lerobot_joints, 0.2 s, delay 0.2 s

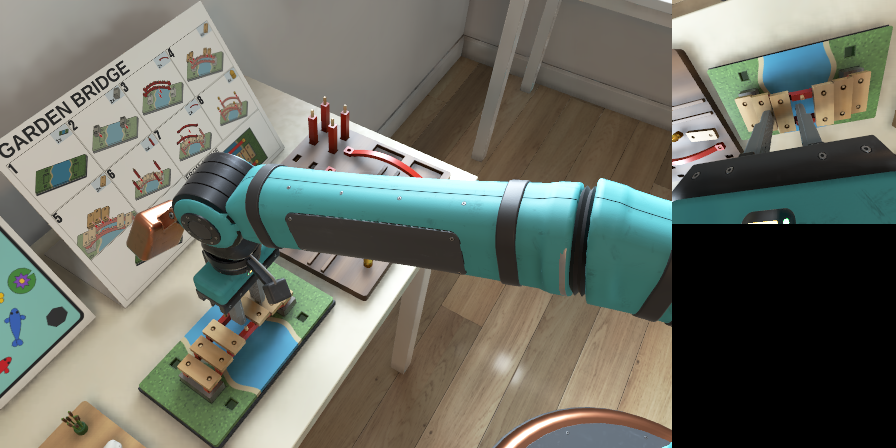R joints 3 5 103 0 73 10, 694 -27 81, 0 1 -100, 22 97 0, 32. Camera 427 311 786, 22 -58 -79, -93 -35 -1
{"j1.pos": 2.6, "j2.pos": 4.8, "j3.pos": 102.7, "j4.pos": 0.3, "j5.pos": 72.6, "j6.pos": 10.2, "grip.pos": 29}

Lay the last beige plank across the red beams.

{"j1.pos": 3.8, "j2.pos": 4.4, "j3.pos": 101.2, "j4.pos": 0.5, "j5.pos": 74.1, "j6.pos": 9.4, "grip.pos": 29}
